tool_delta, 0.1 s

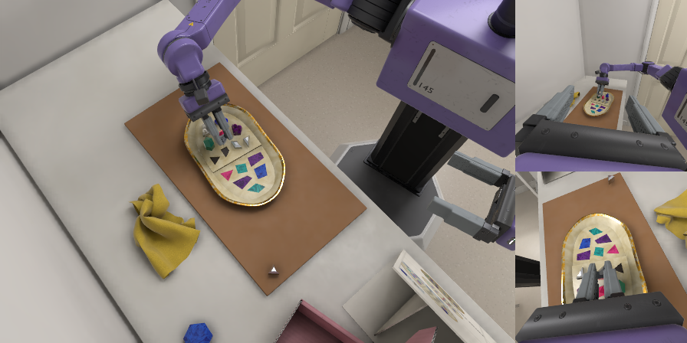R -72 845 485, 39 77 -51, -83 6 -55, 15. L 302 591 260, -84 7 54, 54 18 82, 94. Camera 928, 1 91 42, 100 -1 0

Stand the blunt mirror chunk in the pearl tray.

R495501508500500500493 L500500500
